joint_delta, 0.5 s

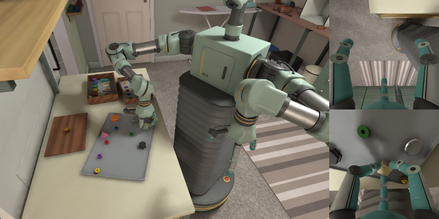R joints 80 44 -101 128 -137 97 30, 369 -177 27, 0 0 -100, -89 -46 0, 26, tips 0 -17 145, 19 11 146, -21 11 146. L joints 102 60 -82 129 -117 124 -62, 363 270 240, 0 0 -100, 0 -100 0, 142, tips 0 82 147, 71 -41 147, -71 -41 147. Torso joints 391. Base. Camera 802 389 764, -53 -53 -66, -72 69 3

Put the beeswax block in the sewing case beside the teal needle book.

R543520517524537527480485t500508496i487493494m513494495 B500500500
